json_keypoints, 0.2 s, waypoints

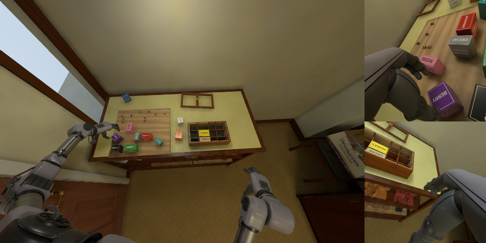R 350 -271 1103, 0 0 -100, 100 0 0, 96, tips 15 -12 123, 26 105 124, 5 106 125, -16 106 122, -40 102 103. L 372 604 963, 1 0 -100, -94 33 -1, 66, tips 15 -7 125, 24 -87 126, 5 -88 125, -11 -40 66, -27 -37 59. Base. Camera 221 22 1783, 44 16 -88, 34 -94 0
{"right": {"points": [350.3, -270.6, 1222.8, 291.9, -270.8, 1103.0, 407.9, -270.8, 1102.7], "thumb": [15.0, -12.0, 123.1], "index": [25.9, 105.4, 124.4], "middle": [5.0, 106.2, 125.3], "ring": [-16.1, 106.2, 121.7], "little": [-39.7, 102.0, 103.2]}, "left": {"points": [371.4, 603.6, 1083.2, 331.8, 617.9, 963.0, 412.7, 589.1, 963.5], "thumb": [15.2, -6.6, 124.6], "index": [24.1, -87.0, 125.6], "middle": [5.0, -87.9, 125.2], "ring": [-11.3, -40.5, 66.2], "little": [-27.0, -37.3, 59.3]}, "base": [0.0, 0.0, 0.000]}

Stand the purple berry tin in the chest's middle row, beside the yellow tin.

{"right": {"points": [350.1, -269.9, 1222.8, 292.0, -269.9, 1102.9, 408.0, -270.1, 1102.7], "thumb": [15.0, -11.9, 123.1]}, "left": {"points": [371.7, 604.1, 1083.8, 331.8, 618.6, 963.7, 412.7, 589.8, 964.0], "thumb": [15.1, -5.9, 124.1], "index": [24.2, -86.9, 125.6], "middle": [5.0, -87.2, 125.3], "ring": [-11.7, -40.4, 66.3], "little": [-26.6, -37.4, 59.4]}, "base": [-0.9, -5.2, 0.020]}
